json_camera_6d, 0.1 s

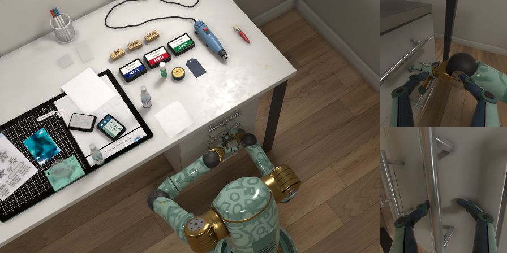R 151 15 2137, -53 -27 81, -34 -80 -49, 33, tips 0 -21 96, 0 23 96. L 177 56 1959, 56 -41 72, 79 53 -32, 44, tips 0 28 96, 0 -27 97. Camera 2324, -5 -47 -88
{"right": {"position": [0.151, 0.015, 2.137], "rotation": [-0.775, 0.538, -0.332, -0.344, -0.800, -0.492], "gripper": 0.033, "thumb": [0.000, -0.021, 0.096], "index": [0.000, 0.023, 0.096]}, "left": {"position": [0.177, 0.056, 1.959], "rotation": [0.250, -0.744, -0.620, 0.787, 0.529, -0.318], "gripper": 0.044, "thumb": [0.000, 0.028, 0.096], "index": [0.000, -0.027, 0.097]}}

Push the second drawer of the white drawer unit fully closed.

{"right": {"position": [0.149, 0.012, 2.140], "rotation": [-0.775, 0.537, -0.332, -0.344, -0.800, -0.491], "gripper": 0.034, "thumb": [0.000, -0.021, 0.096], "index": [0.000, 0.024, 0.097]}, "left": {"position": [0.177, 0.056, 1.960], "rotation": [0.250, -0.745, -0.619, 0.787, 0.529, -0.318], "gripper": 0.044, "thumb": [0.000, 0.028, 0.096], "index": [0.000, -0.027, 0.097]}}
